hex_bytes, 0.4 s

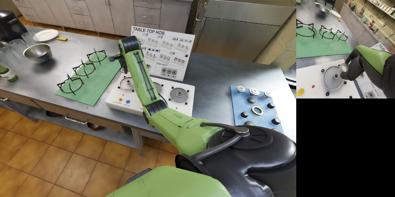R -134 480 545, 0 100 0, -45 0 89, 18, tips 14 24 124, 15 70 125, 6 45 63, -10 43 56. Base. Head -26 54. Camera 672, 0 81 58, 100 0 0

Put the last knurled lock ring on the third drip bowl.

7B07FA9118017FE83AF73800800800800800800800800800800800800800800800800800
